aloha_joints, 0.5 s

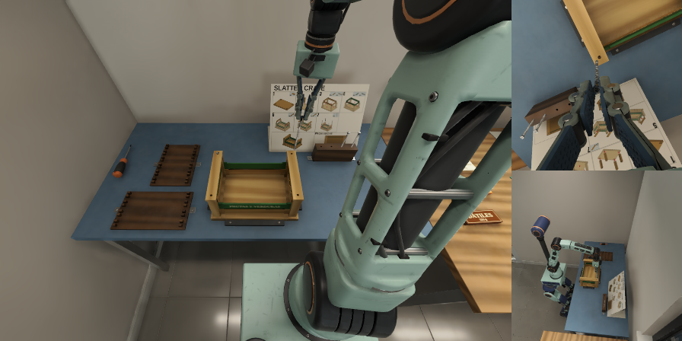R joints 5 13 5 94 -1 73 -169, 492 -8 328, 0 0 -100, 18 98 0, 9. Torso joints 368. Base. Head 0 53. Camera -6 135 688, 61 0 -79, 0 -100 0
[0.093, 0.234, 0.091, 1.634, -0.023, 1.270, -2.958, 0.07, 0.368, 0.000, 0.000, 0.000, 0.001, 0.918]

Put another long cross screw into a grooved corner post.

[0.096, 0.237, 0.091, 1.648, -0.020, 1.256, -2.963, 0.00, 0.368, 0.000, 0.000, 0.000, 0.002, 0.918]
